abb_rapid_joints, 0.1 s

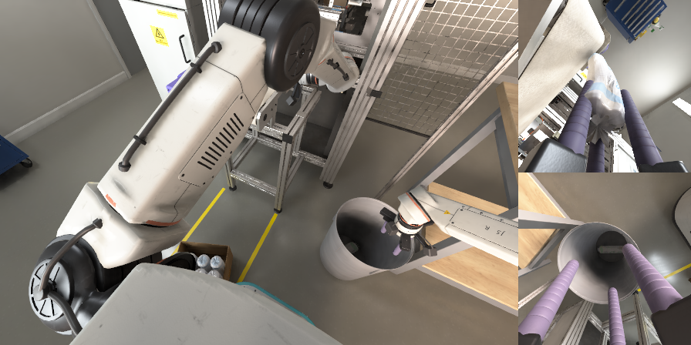R joints 92 46 58 103 49 83 -57, 570 -276 628, 6 -23 -97, -99 -11 -4, 78. L joints 124 -11 4 66 -34 -113 -50, 727 347 1009, -3 98 -21, -85 9 52, 43. Torso joints 615. Head 29 53. Camera 122 34 1364, 52 29 -80, 48 -88 0
T_ROB_R: MoveAbsJ [92.2,45.8,57.7,103.1,49.3,82.7,-56.6], vmax, fine, tool0;
T_ROB_R: g_MoveTo 77.9;
T_ROB_L: MoveAbsJ [124.1,-10.6,4.4,66.4,-33.7,-113.1,-49.9], vmax, fine, tool0;
T_ROB_L: g_MoveTo 42.6;
Set_torso [614.7];
Set_head [28.7,53.3];

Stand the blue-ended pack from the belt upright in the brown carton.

T_ROB_R: MoveAbsJ [92.1,45.8,57.7,103.1,49.3,82.7,-56.5], vmax, fine, tool0;
T_ROB_L: MoveAbsJ [131.4,-9.6,6.5,77.6,-33.9,-111.5,-50.2], vmax, fine, tool0;
T_ROB_L: g_MoveTo 41.4;
